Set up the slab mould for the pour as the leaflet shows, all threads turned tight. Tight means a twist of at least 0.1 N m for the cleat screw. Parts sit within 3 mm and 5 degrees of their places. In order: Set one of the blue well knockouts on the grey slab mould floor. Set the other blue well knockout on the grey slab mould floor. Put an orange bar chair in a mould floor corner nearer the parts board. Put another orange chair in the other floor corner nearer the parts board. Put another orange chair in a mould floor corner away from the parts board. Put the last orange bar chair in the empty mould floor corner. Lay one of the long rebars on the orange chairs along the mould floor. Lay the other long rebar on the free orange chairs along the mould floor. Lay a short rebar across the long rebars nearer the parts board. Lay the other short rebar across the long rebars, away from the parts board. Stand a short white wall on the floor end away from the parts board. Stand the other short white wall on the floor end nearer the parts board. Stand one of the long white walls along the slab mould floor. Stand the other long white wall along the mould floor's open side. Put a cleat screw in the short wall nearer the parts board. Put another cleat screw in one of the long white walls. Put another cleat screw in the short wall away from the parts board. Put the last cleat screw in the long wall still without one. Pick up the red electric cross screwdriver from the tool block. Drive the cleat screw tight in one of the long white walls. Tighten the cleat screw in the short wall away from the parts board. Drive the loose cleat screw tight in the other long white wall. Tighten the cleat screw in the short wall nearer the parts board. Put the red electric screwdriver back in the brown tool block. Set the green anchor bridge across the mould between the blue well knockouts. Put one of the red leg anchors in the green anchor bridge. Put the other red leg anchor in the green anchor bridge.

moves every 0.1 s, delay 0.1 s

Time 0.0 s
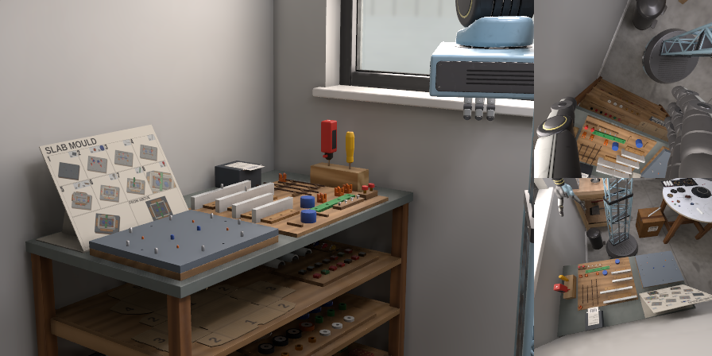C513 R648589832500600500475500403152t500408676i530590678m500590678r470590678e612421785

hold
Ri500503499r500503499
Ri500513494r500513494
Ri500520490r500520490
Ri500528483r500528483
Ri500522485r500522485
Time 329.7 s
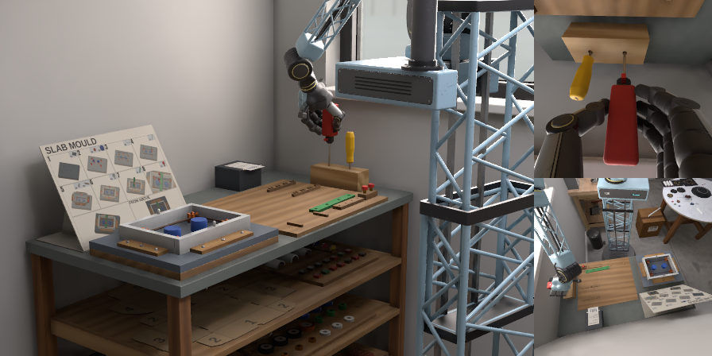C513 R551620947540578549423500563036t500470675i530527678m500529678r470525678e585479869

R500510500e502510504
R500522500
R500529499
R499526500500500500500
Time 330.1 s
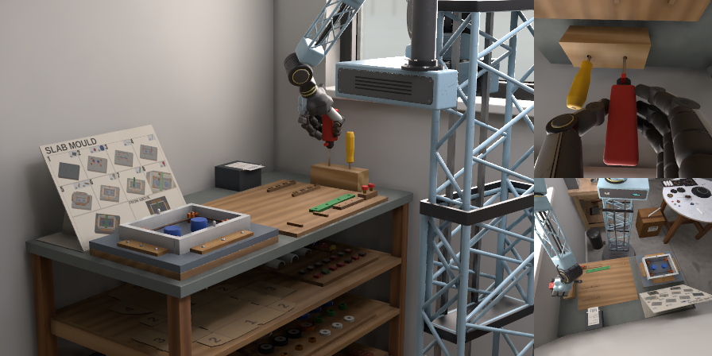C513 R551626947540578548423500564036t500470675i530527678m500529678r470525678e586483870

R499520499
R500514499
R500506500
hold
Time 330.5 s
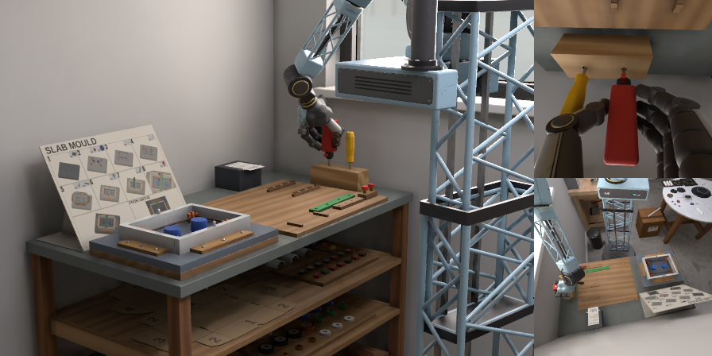C513 R551634947540578548423501563036t500470675i530527678m500529678r470525678e583490872

R500499499
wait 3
R501500500t500515495i500492498m500491498r500494498
Rt500501500i500499500m500499500r500499500
Rt500499500i500501500m500501500r500501500
hold
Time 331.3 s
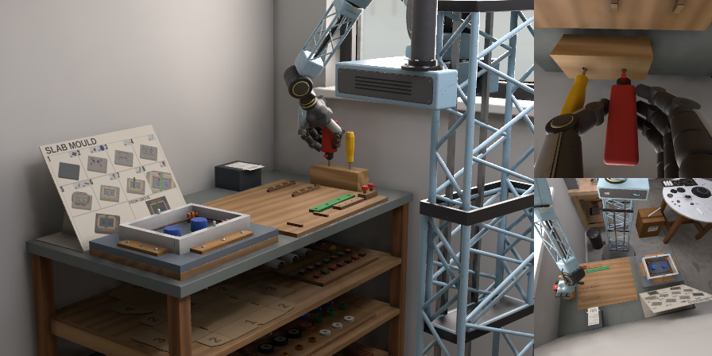C513 R551634947540578548423500563038t500468675i530528678m500530678r470526678e583490872

R500500500t500500499i500501500m500501500r500501500
Rt500499500i500501500m500501500r500501500
Rt500496500i500505500m500505500r500505500
Rt500493501i500508500m500506500r500511500
Ri500506500r500509500
Rt500497501m500502500r500505500
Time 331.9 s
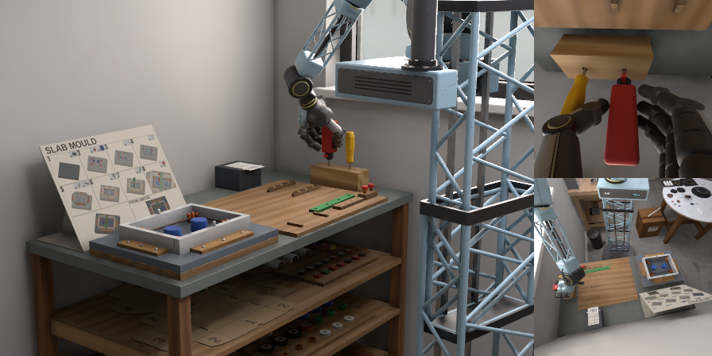C513 R551634947540578548423500563049t500463676i530535678m500535678r470534678e583490872

Rt500499500
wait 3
R495489494e503492498
R491479488
R489474486
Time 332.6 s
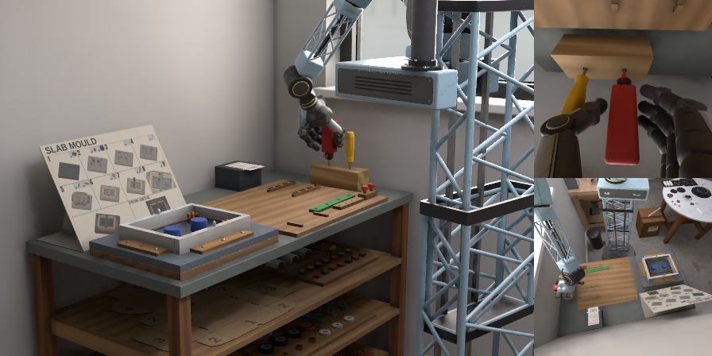C513 R551633947540578548423501563052t500461676i530536678m500537678r470537678e583489872

R489475488
R493473493
R498470498e506478493
R501469500e509479493
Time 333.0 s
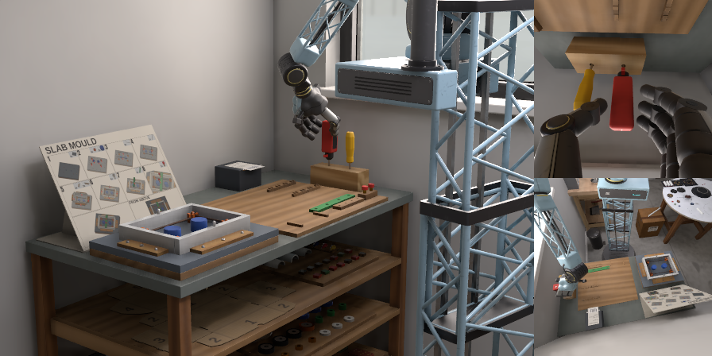C513 R547622942540578549423500563052t500461676i530536678m500537678r470537678e582480869

R501473500e508482494
R499483500e503487495
hold
hold
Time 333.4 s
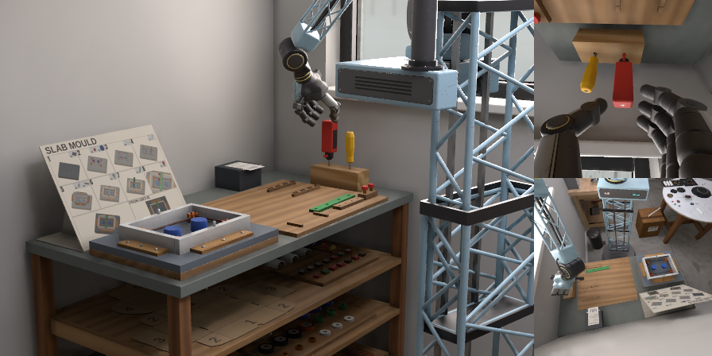C513 R547612942540578549423500563052t500461676i530536678m500537678r470537678e585473866

R500500501
hold
hold
Rt500497501i500505501m500503501r500504501
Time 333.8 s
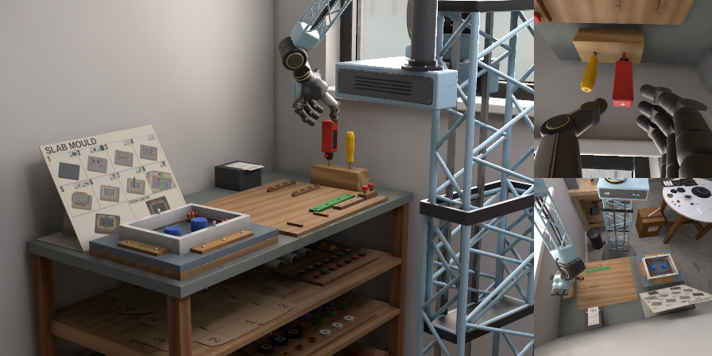C513 R547612942540578548423500564052t500461676i530536678m500537678r470537678e585473866

Rt500484505i500521503m500516504r500520502
Rt500465505i500555498m500534504r500554498
Rt500452500i500571485m500540501r500572486
Rt500460496i500563477m500538496r500563477
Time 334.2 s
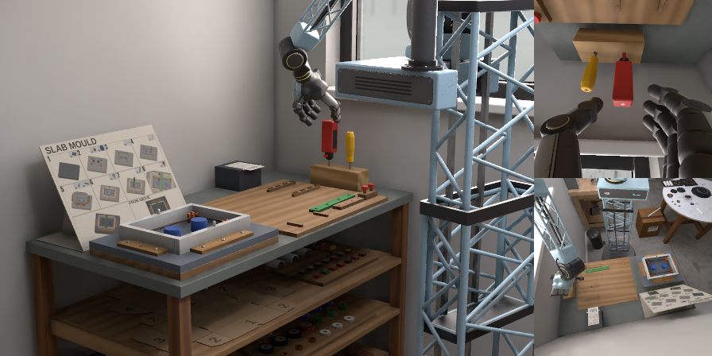C513 R547612942540578548423500564082t500447680i530560682m500553682r470559681e585473866

Rt500475494i500529486r500536480
Ri500514490r500515488
Rt500496498i500508494r500507494
hold
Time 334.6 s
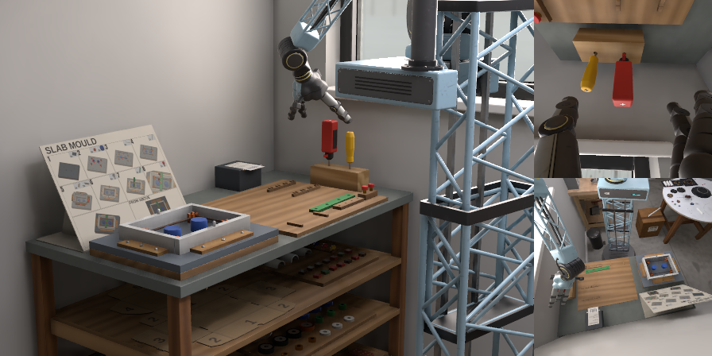C513 R547612942540578548423500564152t500409677i530618663m500589679r470621660e585473866

R500495494t500502500m500497500
R499487484500501501500t500506500m500493500
R498482477499506502500t500509500m500491500
R498485477499512503500t500510499m500490499
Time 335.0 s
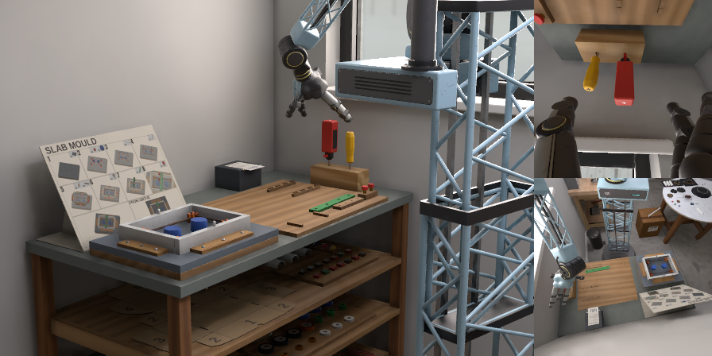C513 R547610939540578548423500564152t500411677i530624657m500586679r470624657e585470865

R498492481498517503500t500509499m500490499e500498499
R498498486498519504500t500508499m500490499
R500499488498520504500t500507500m500490500
R500500488498520504500t500507500m500490500
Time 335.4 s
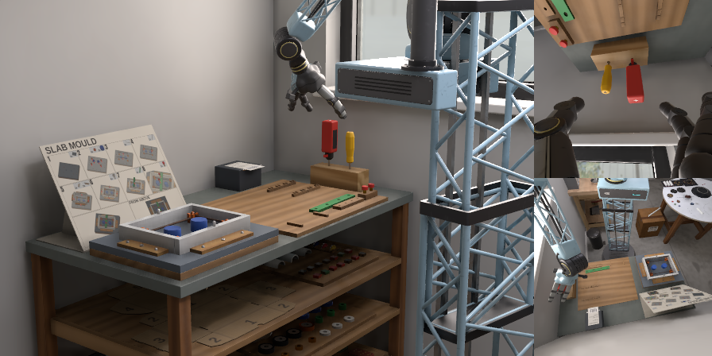C513 R546605930546581537441497580125t500423676i530624657m500571678r470624657e585468864

R499500489498519504500t500507500m500489500
R499500489498519504500t500507500m500489500e503508504
R500499489498519504500t500508499m500489500
R500499489498520505500t500508499m500488500
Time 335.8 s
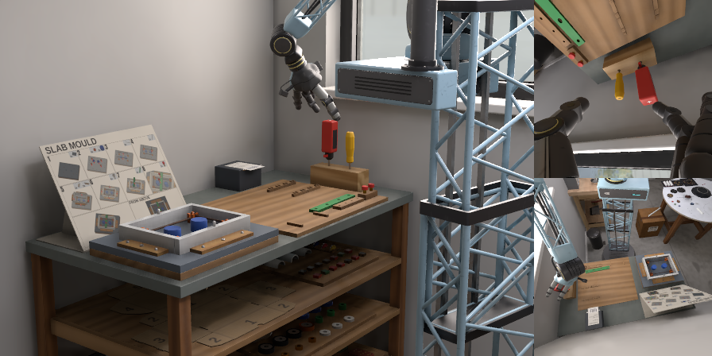C513 R546605926549584524462496592107t500430676i530624657m500560678r470624657e585469864

R499500489498520505500t500509500m500488498
R500500489498519504500t500509500m500488493
R500500489498519504500t500509500m500489488e508505503
R500500489499519505500t500509500m500490485e511505504
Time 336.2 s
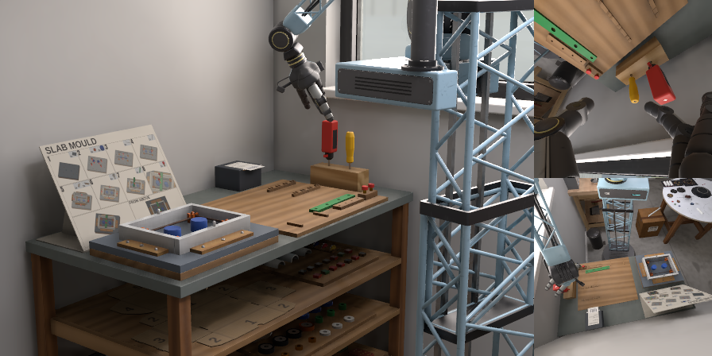C513 R545605921548587508489497599082t500439676i530624657m500545675r470624657e587471865

R500500489499519505500t500509500m500490489
R500500489500519504500t500510496m500496494
R500500488501519504500t500511490m500497498
R500499488502519504500t500511486m500498500
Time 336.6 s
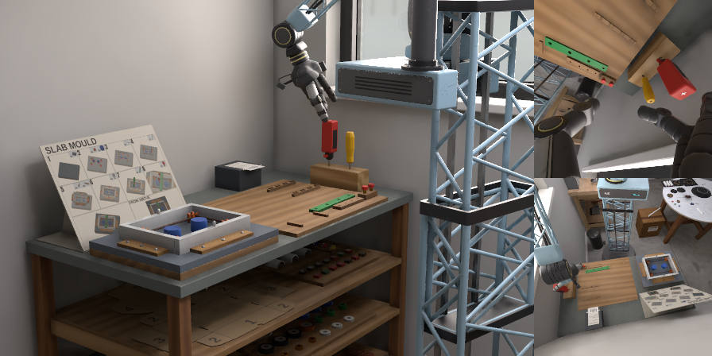C513 R545605916543590495517498599060t500450675i530624657m500533661r470624657e590472866

R501499488502519504500t500511486m500498500e511495499
R500500488503519503500t500509492m500499500e511496499
R500500489503519503500t500504501i500497502m500492497r500498502
R500499488502519504500t500495504i500501500m500499500r500501500
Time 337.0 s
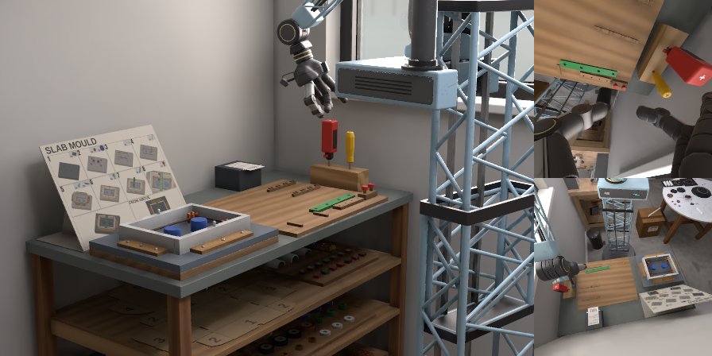C513 R545605911536593488543495590043t500465660i530624657m500531660r470624657e594470866

R500499488502519504500t500498498m500501500
R501499488503520504500t500502496
R500500488503519504500t500502497m500501500e512491496
R500499488503519504500t500506498i500496503m500490496r500497503e513491496
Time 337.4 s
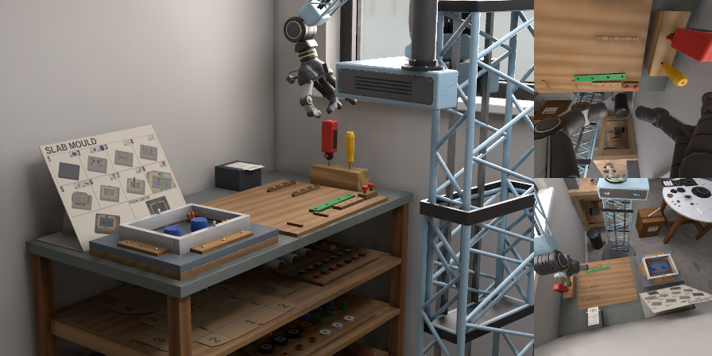C513 R545605906527595483566494575042t500464659i530624657m500530660r470625656e598466864

R500499487502519504500t500499499i500501500m500501500r500499500e512491495
R501500488502519504500t500502500e511489494
R500500487503519503500e509489494
R500499488503519503500t500501500r500502499
